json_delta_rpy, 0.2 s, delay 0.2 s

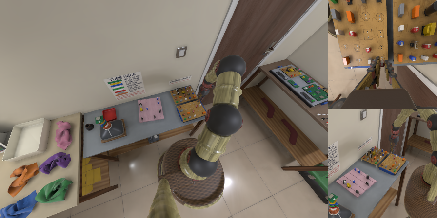R 568 -314 82, 0 1 -100, 100 9 0, 13. Camera 42 172 1002, 47 -11 -88, -22 -97 0

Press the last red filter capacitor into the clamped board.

{"arm": {"position": {"x": -0.7, "y": -0.4, "z": -1.0}, "grip": 0.00}}
